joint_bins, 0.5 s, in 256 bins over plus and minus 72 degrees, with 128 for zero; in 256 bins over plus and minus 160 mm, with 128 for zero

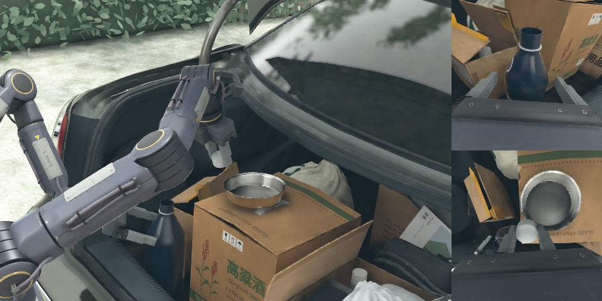R joints 6 55 59 60 -72 81 -144, 649 -83 422, 36 4 -93, 10 -100 -1, 38. L joints 26 66 25 116 152 49 -42, 548 51 192, 79 -52 -31, -55 -84 0, 110. Torso joints 419. Camera -361 -1311 1177, 58 70 -42, 78 -62 6

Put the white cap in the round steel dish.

138 127 128 129 126 116 120 62 142 108 130 154 122 132 130 255 127
